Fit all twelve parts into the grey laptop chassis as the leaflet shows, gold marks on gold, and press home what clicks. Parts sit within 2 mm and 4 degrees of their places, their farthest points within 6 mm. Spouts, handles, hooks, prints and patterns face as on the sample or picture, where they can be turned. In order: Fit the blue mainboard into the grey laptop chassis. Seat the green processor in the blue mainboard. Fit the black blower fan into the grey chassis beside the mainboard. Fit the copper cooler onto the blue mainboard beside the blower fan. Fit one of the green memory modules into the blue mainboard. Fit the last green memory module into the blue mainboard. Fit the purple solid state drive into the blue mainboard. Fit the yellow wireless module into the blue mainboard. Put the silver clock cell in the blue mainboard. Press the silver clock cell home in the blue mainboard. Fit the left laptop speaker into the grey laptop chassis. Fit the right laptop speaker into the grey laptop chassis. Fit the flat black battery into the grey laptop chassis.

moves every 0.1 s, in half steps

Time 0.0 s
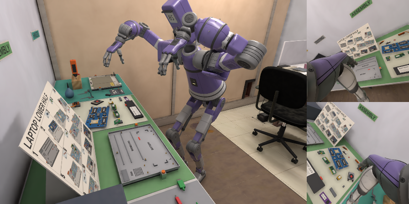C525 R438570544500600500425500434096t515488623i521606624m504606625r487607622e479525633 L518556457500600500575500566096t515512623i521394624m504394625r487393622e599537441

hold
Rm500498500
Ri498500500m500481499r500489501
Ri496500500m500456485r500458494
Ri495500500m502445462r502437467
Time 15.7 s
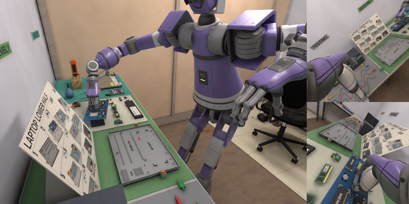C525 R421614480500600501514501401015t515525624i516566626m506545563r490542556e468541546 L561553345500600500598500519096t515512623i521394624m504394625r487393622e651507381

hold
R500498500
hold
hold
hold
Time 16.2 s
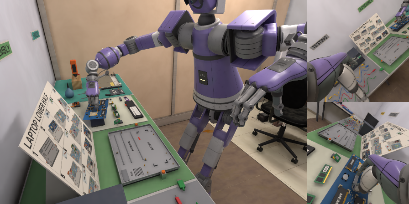C525 R421614480500600501513501401015t515525624i516566626m506545563r490542556e468541546 L561553345500600500598500519096t515512623i521394624m504394625r487393622e651507381

Re504514501
Re508524503
Re510528501
Re509524499
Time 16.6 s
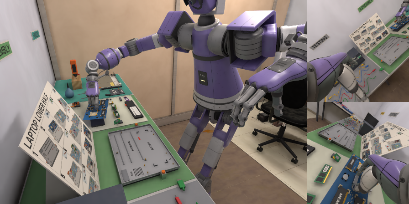C525 R421614480500600500513500401015t515525624i516566626m506545563r490542556e469545546 L561553345500600500598500519096t515512623i521394624m504394625r487393622e651508381

Re510526497
Re511530498
Re510528497
hold
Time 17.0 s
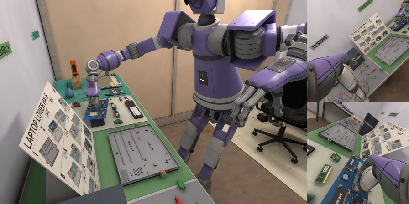C525 R421614480500600500513500401015t515525624i516566626m506545563r490542556e472550546 L561553345500600500598500519096t515512623i521394624m504394625r487393622e651507381

hold
hold
hold
R513494511500498500500
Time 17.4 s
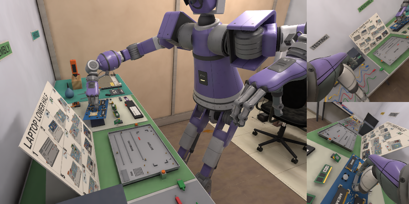C525 R421614480500600500514500401015t515525624i516566626m506545563r490542556e472551546 L561553345500600500598500519096t515512623i521394624m504394625r487393622e651507381

R531490520500496500500
R557490514500492500500
R579494492500490500500
R585496458500490500500
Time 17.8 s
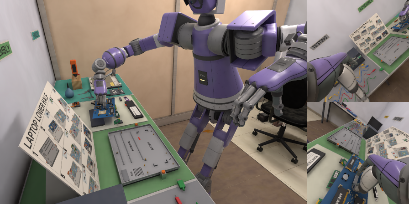C525 R434612481499600501519501402015t515525624i516566626m506545563r490542556e475545553 L561553345500600500598500519096t515512623i521394624m504394625r487393622e651507381

R581498427500490500500
R573502407499490497500
R563502399499492497500
R557502399498494499500
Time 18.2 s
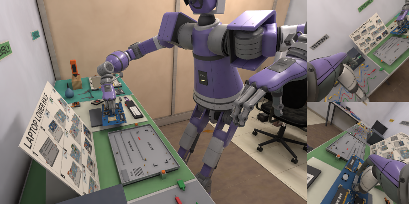C525 R448613462500600500525500403015t515525624i516566626m506545563r490542556e474550549 L561553345500600500598500519096t515512623i521394624m504394625r487393622e651507381

R554502394500494500500
R553506393500494500500
R549506390500492500500
R547508396498492499500t502512498r500501500
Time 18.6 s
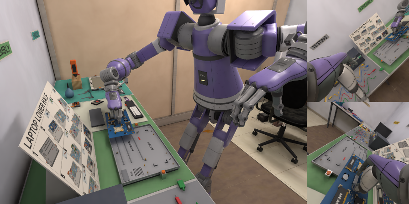C525 R459614440500600501530501405015t515525624i516566626m506545563r490542556e471563535 L561553345500600500598500519096t515512623i521394624m504394625r487393622e651507381

R549508392498494499500e488542409
R546514393500494500500
R544516399499494502500
R540524412499494502500
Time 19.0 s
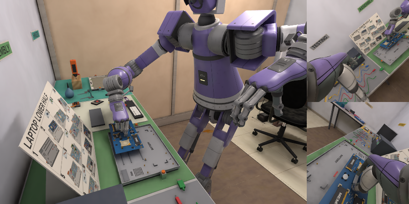C525 R468617419500600500534500406015t516525625i516566626m506545563r490543556e470571515 L561553345500600500598500519096t515512623i521394624m504394625r487393622e651507381

R529524436498494499500
R520524462
R508516484
R501510496
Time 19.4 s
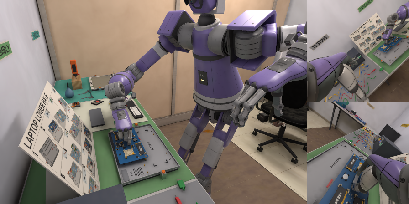C525 R471622412500600500536500407015t516525625i516566626m506545563r490543556e471575506 L561553345500600500598500519096t515512623i521394624m504394625r487393622e651507381

hold
hold
hold
hold
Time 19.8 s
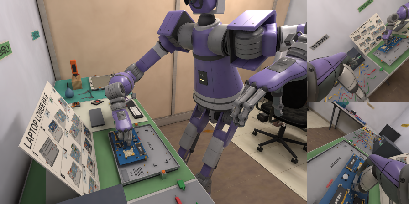C525 R471622412500600500536500407015t516525625i516566626m506545563r490543556e472575506 L561553345500600500598500519096t515512623i521394624m504394625r487393622e651507381

R497502501501500503500
R495506502502498505500
R496506501
R497506501
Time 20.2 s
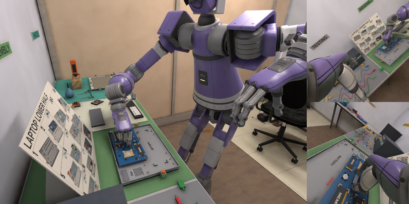C525 R471623412498600501537501407015t516525625i516566626m506545563r490543556e472575506 L561553345500600500598500519096t515512623i521394624m504394625r487393622e651507381

R500506500
R500508500
R500510500
R500510500
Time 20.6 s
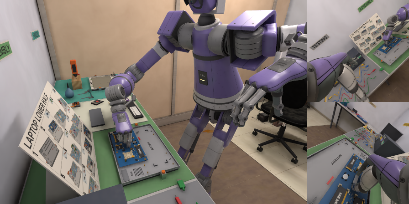C525 R471625412498600501537501407015t516525625i516566626m506545563r490543556e472575506 L561553345500600500598500519096t515512623i521394624m504394625r487393622e651507381

R500506500
R500506500
hold
Rt500512497
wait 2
R499510502
R499516502
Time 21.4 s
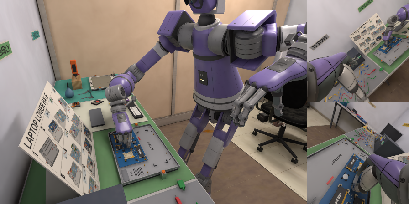C525 R471625412498600500537501407015t516525625i516565625m506545563r490543556e472576506 L561553345500600500598500519096t515512623i521394624m504394625r487393622e651507381

R499522502
R499524502
R499530504
R499534504
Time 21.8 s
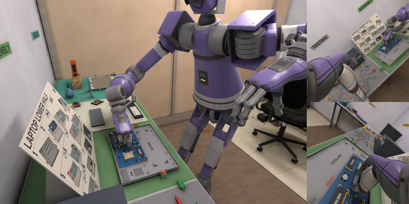C525 R471626412498600500537500407016t516523625i516564625m506545563r490543556e472576505 L561553346500600500598500519096t515512623i521394624m504394625r487393622e651507381

hold
hold
hold
R498524506t500507499i500495499
R498516506t500501500i500501500
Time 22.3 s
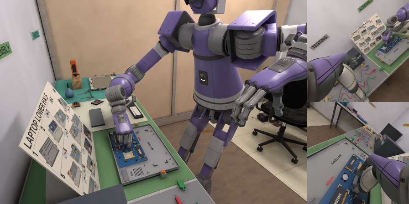C525 R471626412498600500537501407016t516523624i516564625m506545563r490543556e472576505 L561553346500600500598500519096t515512623i521394624m504394625r487393622e651507380

R498508506t500499500
R499502504t500498500i500502500
R499498504t500497500i500502500
R499490504t500496500i500503500
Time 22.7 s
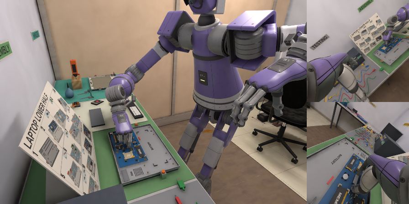C525 R471625412498600501537501407020t516521624i516568625m506545563r490543556e472576506 L561553345500600500598500519096t515512623i521394624m504394625r487393622e651507381

R498476506t500493500i500510500m500499504r500498504
R493464513501500496500t499496500i500511500m500500506r500499505
R483458536503502492500i499508500m500500506r500499505
R471458558505504487500i499502500m500500506r500499506
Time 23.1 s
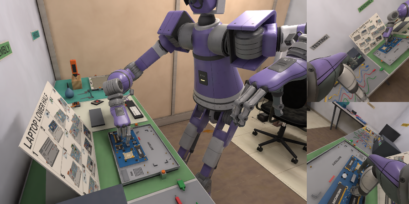C525 R468618417501600502536501407030t516516624i515578625m506544569r490542561e470573508 L561553345500600500598500519096t515512623i521394624m504394625r487393622e651507381

R461464580508506484500m500499505
R456474588509506480500r500499504
R455486592510506478500m500500502
R453494598510506478500
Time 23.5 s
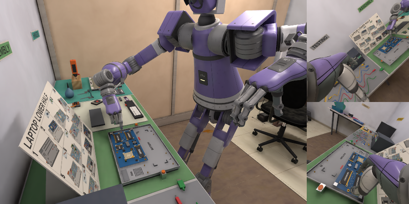C525 R460613436516598508532502405029t515516624i515577625m506543574r490540566e468567521 L561553345500600500598500519096t515512623i521394624m504394625r487393622e651507381

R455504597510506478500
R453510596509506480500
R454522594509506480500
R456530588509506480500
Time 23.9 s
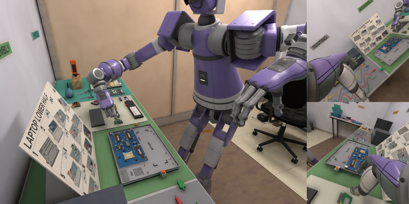C525 R451615455530595512528504404029t515516624i515577625m506544574r490540566e469562530 L561553345500600500598500519096t515512623i521394624m504394625r487393622e651507381

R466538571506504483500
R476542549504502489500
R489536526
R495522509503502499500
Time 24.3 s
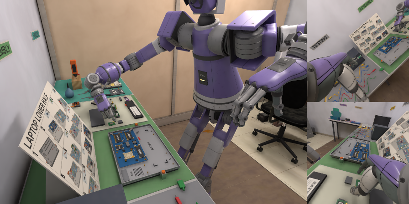C525 R447622464537592514527504404029t515516624i515577625m506544574r490540566e470563531 L561553345500600500598500519096t515512623i521394624m504394625r487393622e651507381

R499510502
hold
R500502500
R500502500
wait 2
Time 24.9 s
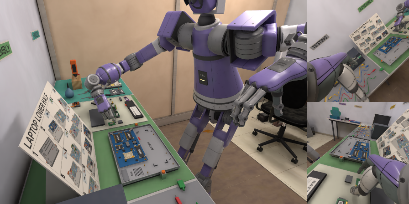C525 R447623464537592514526504404029t515516624i515577625m506544574r490540566e470564530 L561553345500600500598500519096t515512623i521394624m504394625r487393622e651507381

R498500499498496506500
R496500499495494513500
R495500496491492520500e503488522
R495500496489490526500
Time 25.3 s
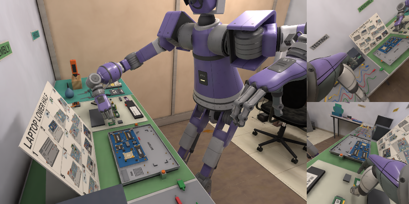C525 R446624464529595512529503404029t515516624i515577625m506544574r490540566e470563532 L561553345500600500598500519096t515512623i521394624m504394625r487393622e651507381

R493500495487488531500
R491500497484488533500
R492504497486490529500
R494504498488492523500
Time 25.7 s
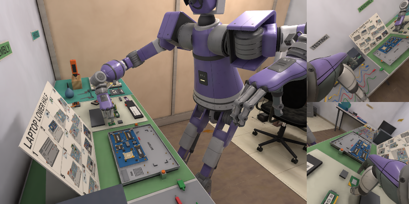C525 R443624463505600503537501407029t515516624i515577625m506544574r490540566e472561538 L561553345500600500598500519096t515512623i521394624m504394625r487393622e651507381

R496502499493494514500
R498502499495496507500
hold
hold
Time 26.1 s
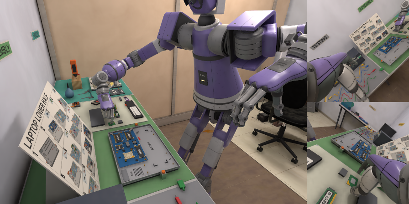C525 R443625463500600500539500408029t515516624i515577625m506544574r490540566e473561540 L561553345500600500598500519096t515512623i521394624m504394625r487393622e651507381

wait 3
R500510500499500502500t499505500i500495500
R500518500
R502522501t500505500i500495500
R501518498t500504500i500496500
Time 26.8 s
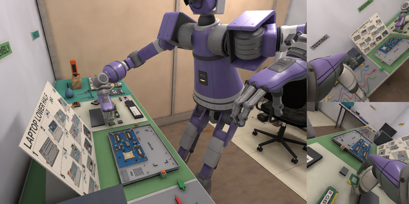C525 R443627463500600500539500408022t515521625i515573625m506544574r490540566e474562540 L561553345500600500598500519096t515512623i521394624m504394625r487393622e651507381

R501512498t500504500i500496500
R500508500t500504500i500496500
Rt500505500i500496500
R500506500t500505500i500496500
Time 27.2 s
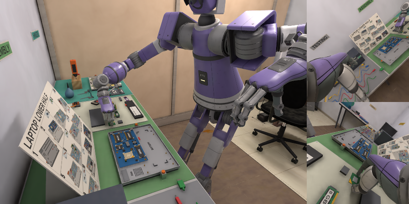C525 R443629463499600500539500408018t515523625i515569625m506544574r490540566e474562539 L561553345500600500598500519096t515512623i521394624m504394625r487393622e651507381

Rt500506500i500495500
Rt500507499i500495500
Rt499508499i500495500
Ri501495500
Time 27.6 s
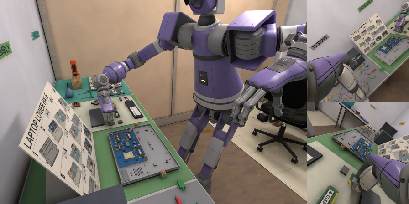C525 R443628462499600500539500408012t515527625i515564626m506544574r490540566e474562539 L561553345500600500598500519096t515512623i521394624m504394625r487393622e651507381

Rt500505500i501495500
Rt501499500i501494500
R501506503t501503499i501496499
Rt501508498i501491497m500500498r500500498
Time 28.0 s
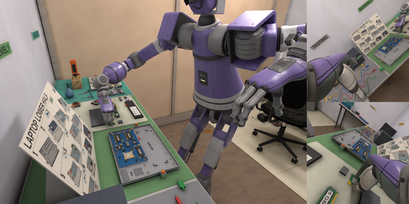C525 R443628462499600499539500408009t515528625i516561626m506544574r490540566e474563539 L561553345500600500598500519096t515512623i521394624m504394625r487393622e651507381

Rt502514496i502488495m500500497r500500497
Rm500500497
R499504502m500500497r500500497
R499498502t501514496m500500497r500500497
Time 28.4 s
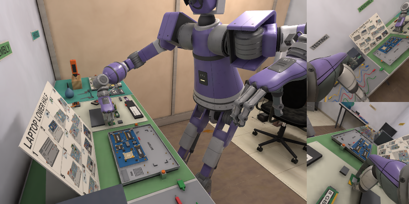C525 R443628462499600499539500408009t515528624i516561626m506544571r490540563e474562539 L561553345500600500598500519096t515512623i521394624m504394625r487393622e651507381

R501492503m500500497
R500480500m500500497r500501497
R500470500
R500452500m500500497r500501497
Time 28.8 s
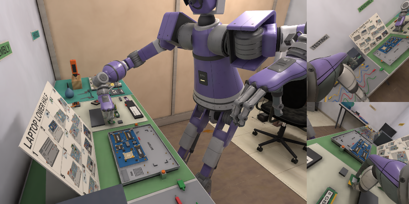C525 R443625462499600500539500408009t515529624i516561626m506544567r490541559e473561540 L561553345500600500598500519096t515512623i521394624m504394625r487393622e651507381

R500442500
R500446500m500500497r500501498
R500462500
R500480500
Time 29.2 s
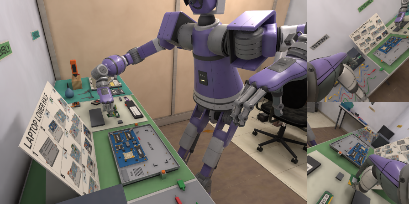C525 R443615462499600500539500408009t515529624i516561626m507544564r490542557e472556542 L561553345500600500598500519096t515512623i521394624m504394625r487393622e651507381

R500494500m500501499r500501499
hold
R500500500
hold
Re506514496
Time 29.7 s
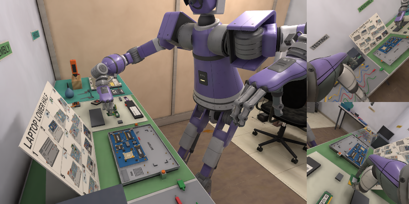C525 R443614462499600500539500408009t515529624i516561626m507545563r490543556e472556543 L561553345500600500598500519096t515512623i521394624m504394625r487393622e651507381

Re514532490
Re520546486
Re523548483
Re524550479
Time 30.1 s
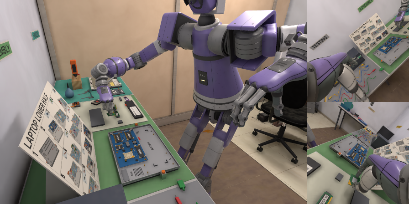C525 R443614462500600500539500408009t515529624i516561626m507545563r490543556e476564540 L561553345500600500598500519096t515512623i521394624m504394625r487393622e651507381

Re524548475
Re518538479
hold
hold
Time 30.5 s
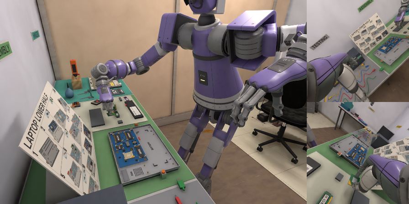C525 R443614462500600500539500408009t515529624i516561626m507545563r490543556e480571537 L561553345500600500598500519096t515512623i521394624m504394625r487393622e651507381

hold
R503496491500506500500
R509492480500514500500
R516494466501522498500
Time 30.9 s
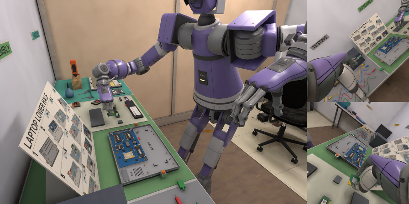C525 R444613460500600500533500406009t515529624i516561626m507545563r490543556e480572537 L561553345500600500598500519096t515512623i521394624m504394625r487393622e651507381

R520494454501530498500
R524496445501538498500
R527496442498540499500
R528498440498542499500
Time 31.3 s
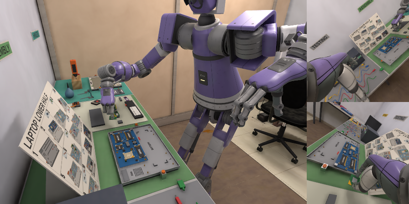C525 R449612449501600500508500400009t515529624i516561626m507545563r490543556e482576534 L561553345500600500598500519096t515512623i521394624m504394625r487393622e651507381

R527500442499542497500
R528500440499542497500
R528500440499542497500
R528500440500540500500
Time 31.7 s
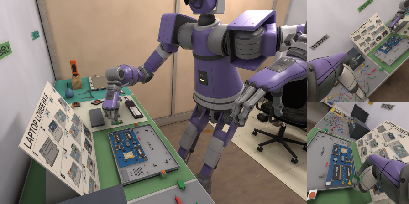C525 R455612437502600499478500402009t515529624i516561626m507545563r490543556e486582527 L561553345500600500598500519096t515512623i521394624m504394625r487393622e651507381

R528502440500542500500
R528504440499542497500
R527504442499542497500
R525504441500540500500
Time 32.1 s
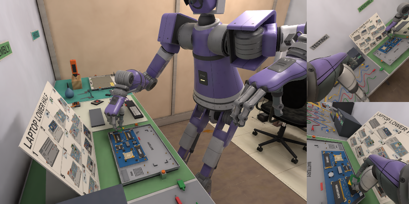C525 R460613426503600498454500411009t515529624i516561626m507545563r490543556e491589515 L561553345500600500598500519096t515512623i521394624m504394625r487393622e651507381

R526504439500540500500
R527506442498540499500
R527508442498542499500
R527510442498542499500e528510432
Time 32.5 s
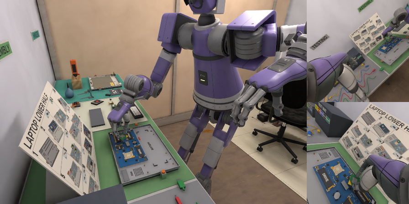C525 R466614412504600496428500431009t515529624i516561626m507545563r490543556e499595500 L561553345500600500598500519096t515512623i521394624m504394625r487393622e651507381

R528510440500540500500e507498437
R527514442500540500500e495490441
R526518444498540499500e495488441
R521520452498534499500e506492447
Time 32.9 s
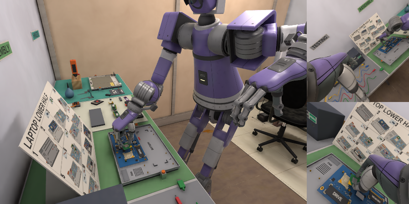C525 R471618400503600495411500454009t515529624i516561626m507545563r490543556e500593487 L561553345500600500598500519096t515512623i521394624m504394625r487393622e651507381

R518522462498526499500
R511520476500516500500
R507516487500510500500
R501510496
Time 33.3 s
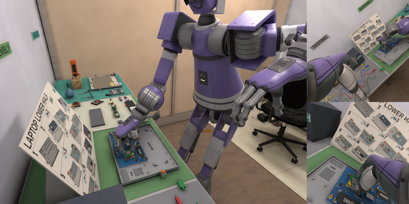C525 R473621396502600495407500464009t515529624i516561626m507545563r490543556e503593480 L561553345500600500598500519096t515512623i521394624m504394625r487393622e651507381

hold
hold
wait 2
R499504504499506502500
R497506508499512502500
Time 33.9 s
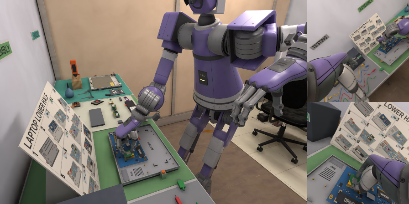C525 R473622396502600494406500465009t515529624i516561626m507545563r490543556e504593480 L561553345500600500598500519096t515512623i521394624m504394625r487393622e651507381

R499506508
R499506504
R499506502
R500508500
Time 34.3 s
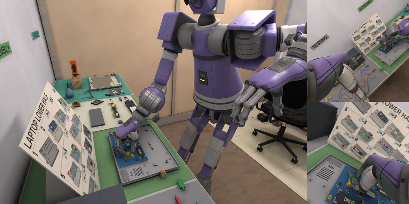C525 R473623397501600494405499469009t515529624i516561626m507545563r490543556e505594480 L561553345500600500598500519096t515512623i521394624m504394625r487393622e651507381

R500510500
R500510500
R500506500
R500508500
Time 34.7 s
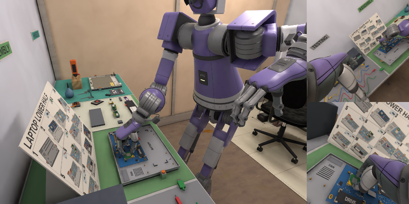C525 R473624397501600494405499469009t515529624i516562626m507545563r490543556e505594481 L561553345500600500598500519096t515512623i521394624m504394625r487393622e651507381

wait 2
R500504500
R500502500t501505499i500497499m500500502r500499502
R500500500t500489501i499514501m500497505r500497506
R500496500t500478500i499526500m500499509r500498506
R500492500t500475500i499527500r500499506
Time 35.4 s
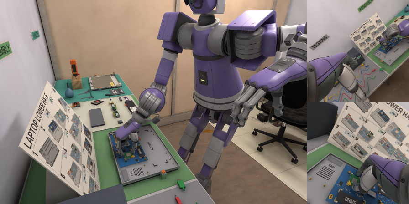C525 R473624397501600494405499469023t515520625i515574626m507543568r490541561e505594481 L561553345500600500598500519096t515512623i521394624m504394625r487393622e651507381

R500486500i500515499m500501506r500500505
R500474500t500494499
R500462500
R500458500
